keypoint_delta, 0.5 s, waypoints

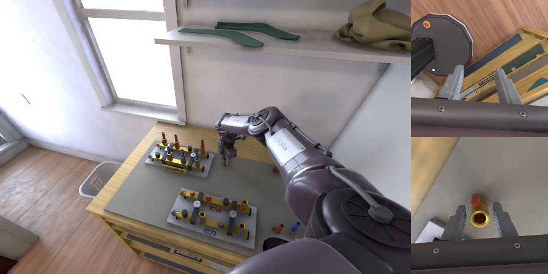R 111 715 603, 0 100 0, 44 -1 -90, 39. L -305 579 9, 0 100 0, -54 0 84, 46. Base. Camera 763, 0 67 74, 100 0 0

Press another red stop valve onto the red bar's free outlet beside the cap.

R502503500515500465481501534 L500500499500500501500500501 B500500500
